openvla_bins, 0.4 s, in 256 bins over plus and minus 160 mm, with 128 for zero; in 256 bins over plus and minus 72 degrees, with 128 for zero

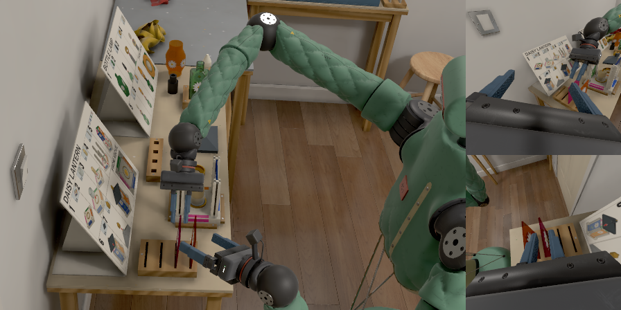R -139 165 1691, -7 99 -9, -99 -7 -9, 22. L -70 198 1461, -78 -36 51, 56 -5 83, 110. Camera 2115, 9 -77 -63

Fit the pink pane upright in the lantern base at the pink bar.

126 148 133 128 127 127 50 128 128 128 128 128 128 255
